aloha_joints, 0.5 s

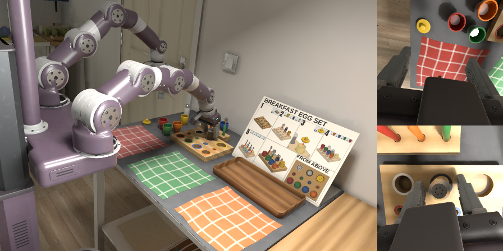R joints -13 64 25 31 -2 36 4, 692 -47 862, 41 7 -91, 18 -98 0, 55. L joints 4 50 -12 87 0 55 -4, 550 221 987, 0 0 -100, 0 -100 0, 94. Torso joints 711. Base. Camera -278 -916 1474, 63 66 -42, 76 -64 11
[0.065, 0.870, -0.206, 1.521, 0.000, 0.955, -0.065, 1.00, -0.228, 1.114, 0.438, 0.542, -0.036, 0.621, 0.072, 0.59, 0.711, 0.000, 0.000, 0.000]

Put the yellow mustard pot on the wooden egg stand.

[0.065, 0.869, -0.206, 1.522, 0.000, 0.954, -0.065, 1.00, -0.223, 0.792, 0.590, 0.753, -0.033, 0.591, 0.071, 0.59, 0.711, 0.000, 0.000, 0.000]
